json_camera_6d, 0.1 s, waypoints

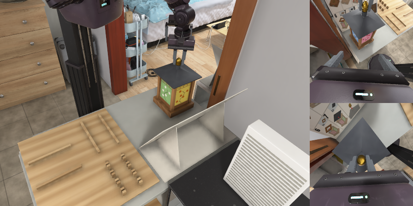R 108 -189 1037, -5 74 67, -100 -8 2, 26. L 121 -334 1194, -7 100 3, -100 -7 1, 110. Base. Camera 814, 4 -74 -67
{"right": {"position": [0.108, -0.189, 1.037], "rotation": [-0.072, 0.665, -0.743, -0.996, -0.083, 0.022], "gripper": 0.026}, "left": {"position": [0.121, -0.334, 1.194], "rotation": [-0.010, 0.032, -0.999, -0.998, -0.067, 0.008], "gripper": 0.110}, "base": [0.000, 0.000, 0.000]}

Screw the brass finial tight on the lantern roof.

{"right": {"position": [0.108, -0.187, 1.036], "rotation": [-0.516, 0.555, -0.653, -0.855, -0.378, 0.356], "gripper": 0.000}, "left": {"position": [0.121, -0.333, 1.194], "rotation": [-0.010, 0.032, -0.999, -0.998, -0.067, 0.008], "gripper": 0.110}, "base": [0.000, 0.000, 0.000]}
